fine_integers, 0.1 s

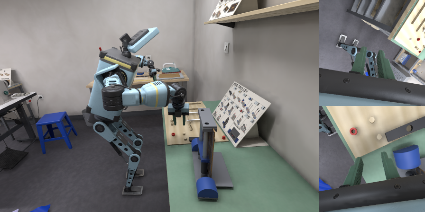R 435 -431 929, 6 19 -98, 98 -21 2, 39. L 292 457 934, 20 -55 -81, 29 -76 58, 23. Base. Camera 337 -1248 1403, -1 91 -40, 100 -2 -7
43490,-43052,92888,-23514,-18970,-2569,3854,29190,45698,93435,24830,4574,1389,2330,0,0,0

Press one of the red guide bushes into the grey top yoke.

41694,-39825,88882,-22868,-18077,-4096,3854,29189,45701,93425,24832,4575,1388,2330,2,0,0
